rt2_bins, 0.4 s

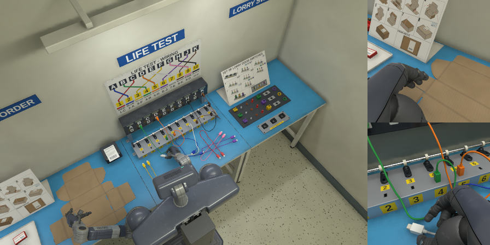R 513 -144 53, 39 52 -76, 80 -60 0, 12, tips 14 28 125, 15 66 126, 6 43 74, -10 40 66, -21 39 60. L 408 501 180, 49 -42 -77, -65 -76 0, 96, tips 15 12 123, 21 -106 124, 4 -106 125, -13 -107 122, -28 -104 102. Base. Camera -353 154 1855, 48 -25 -84, -53 -85 -5

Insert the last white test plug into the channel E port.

0 131 129 122 128 128 127 224 128 128 128 128 128 128 128 128 128 128 128 128 128 128 128 128 128 128 128 128 128 0 128 128 128 128 128 128 128 128 128 128 128 128 128 128 128 128 128 128
